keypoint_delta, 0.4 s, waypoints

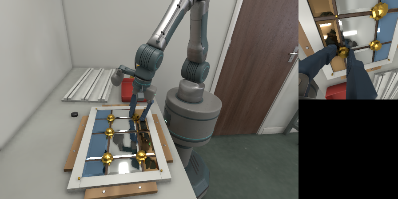R -38 370 546, -20 98 5, -94 -20 26, 33. Base. Camera 405, 4 48 88, 100 -8 0

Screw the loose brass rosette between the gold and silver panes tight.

R498499505501500502499501460 B500500500
